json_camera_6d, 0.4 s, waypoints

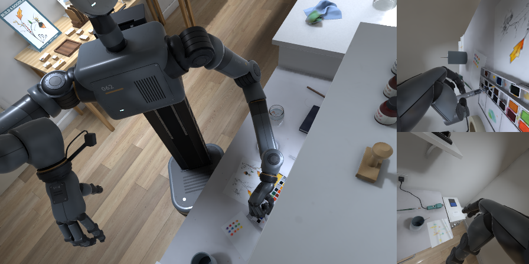R -243 195 594, 22 52 82, 17 81 -56, 96, tips 17 -13 122, 29 106 123, 6 107 125, -18 107 121. L 253 317 930, 40 91 12, 89 -42 21, 1, tips 18 -33 108, 25 -57 109, 6 -44 69, -13 -41 62. Base. Camera 1796, -22 -52 -82
{"right": {"position": [-0.243, 0.195, 0.594], "rotation": [0.961, -0.263, -0.089, 0.170, 0.812, -0.559], "gripper": 0.096, "thumb": [0.017, -0.013, 0.122], "index": [0.029, 0.106, 0.123], "middle": [0.006, 0.107, 0.125], "ring": [-0.018, 0.107, 0.121]}, "left": {"position": [0.253, 0.317, 0.930], "rotation": [-0.237, -0.024, 0.971, 0.885, -0.417, 0.206], "gripper": 0.001, "thumb": [0.018, -0.033, 0.108], "index": [0.025, -0.057, 0.109], "middle": [0.006, -0.044, 0.069], "ring": [-0.013, -0.041, 0.062]}, "base": [0.000, 0.000, 0.000]}

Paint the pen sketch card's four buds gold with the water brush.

{"right": {"position": [-0.242, 0.194, 0.594], "rotation": [0.961, -0.263, -0.089, 0.170, 0.812, -0.559], "gripper": 0.096, "thumb": [0.017, -0.013, 0.122], "index": [0.029, 0.106, 0.124], "middle": [0.006, 0.107, 0.125], "ring": [-0.018, 0.107, 0.121]}, "left": {"position": [0.321, 0.270, 0.940], "rotation": [-0.238, -0.023, 0.971, 0.886, -0.415, 0.208], "gripper": 0.000, "thumb": [0.019, -0.036, 0.107], "index": [0.025, -0.055, 0.108], "middle": [0.006, -0.044, 0.070], "ring": [-0.013, -0.041, 0.062]}, "base": [0.000, 0.000, 0.000]}
